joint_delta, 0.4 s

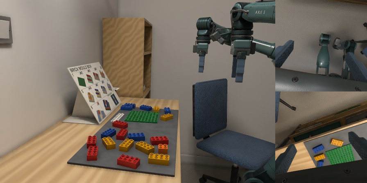R joints 109 23 -90 86 -73 98 -116, 475 -75 265, 0 0 -100, 0 100 0, 110. L joints 126 58 -101 121 116 -98 63, 350 226 272, 0 0 -100, 0 -100 0, 110. Torso joints 333. Base. Camera 451 1047 368, 29 -94 -20, -95 -30 2

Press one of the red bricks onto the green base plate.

R500496499496500500499500 L499502499499499500497500 B504503504
